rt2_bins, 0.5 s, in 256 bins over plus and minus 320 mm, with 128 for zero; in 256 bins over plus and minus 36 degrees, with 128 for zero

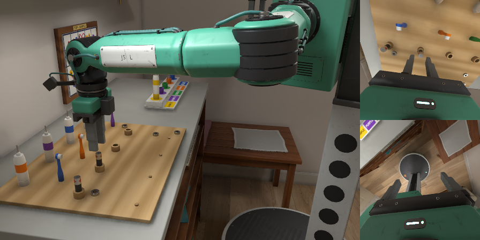R 302 -156 336, 0 0 -100, 0 -100 0, 110. L 370 680 91, 0 -1 -100, 37 -93 1, 31. Base. Camera -154 1152 426, 49 -79 -38, -85 -53 2

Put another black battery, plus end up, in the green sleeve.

0 128 128 128 128 128 128 0 128 128 126 128 128 128 182 128 128 128
